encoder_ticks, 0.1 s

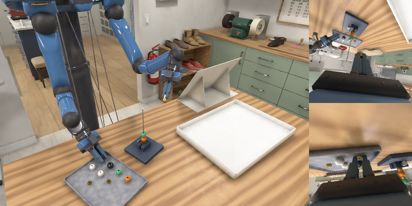R joints 21 0 99 25 -63 -37, 564 -309 24, 66 15 -73, -22 98 0, 16. L joints -4 33 90 43 -96 -50, 652 26 242, 27 -69 -67, 93 36 0, 5. Torso joints 733. Base. Camera 1186 -654 730, -57 64 -52, 75 66 0
2283,2053,3170,2328,1327,1625,16,2004,2420,3072,2532,960,1478,5,733,0,0,2048

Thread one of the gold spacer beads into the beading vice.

2278,2054,3208,2317,1292,1648,9,2004,2420,3073,2533,960,1478,0,733,0,0,2048
